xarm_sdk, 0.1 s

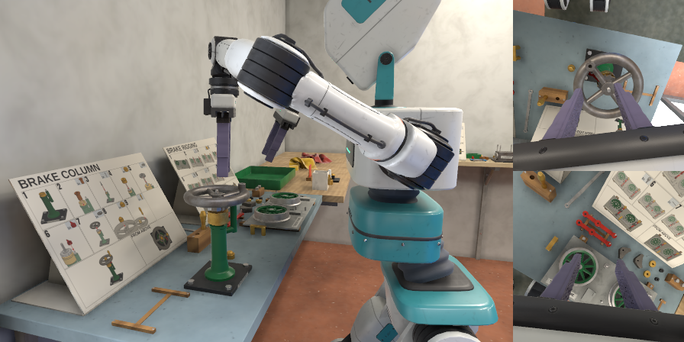R 389 -270 1059, 42 -4 -91, 30 -94 18, 60. L 436 127 1079, 4 2 -100, -19 98 1, 54. Camera 226 902 1219, 17 -97 -18, -99 -17 -1
right.set_servo_cartesian([388.6, -270.4, 1059.5, 168.9, -22.6, 22.0])
right.set_gripper_position(401)
left.set_servo_cartesian([435.8, 126.8, 1078.7, 179.3, 2.2, -169.0])
left.set_gripper_position(362)

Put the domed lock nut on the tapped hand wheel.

right.set_servo_cartesian([389.0, -270.6, 1059.2, 168.9, -22.6, 22.0])
left.set_servo_cartesian([424.0, 101.6, 1083.2, 180.4, 4.7, -149.0])
left.set_gripper_position(335)
